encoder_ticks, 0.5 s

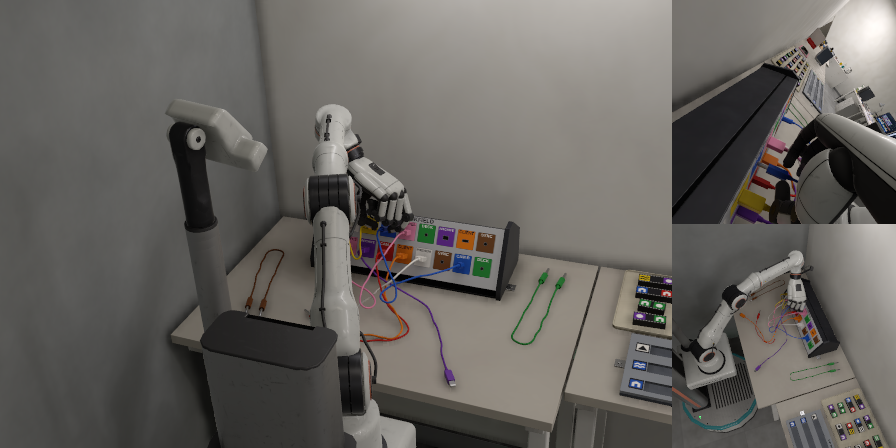R joints -22 41 56 -81 137 56, 647 125 136, -22 2 -98, -5 -100 -1, 10, tips 23 45 154, 25 91 157, 9 61 100, -14 59 86, -31 56 78. Torso joints 363. Base. Camera -1007 -510 1178, 79 36 -50, 38 -92 -7
1799,2518,2687,1128,3606,2685,10,23,45,154,25,91,157,9,61,100,-14,59,86,-31,56,78,363,0,0,2048

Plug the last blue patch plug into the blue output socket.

1792,2408,2842,1259,3424,2887,9,24,45,154,25,90,157,9,62,105,-14,58,93,-30,56,85,363,0,0,2048
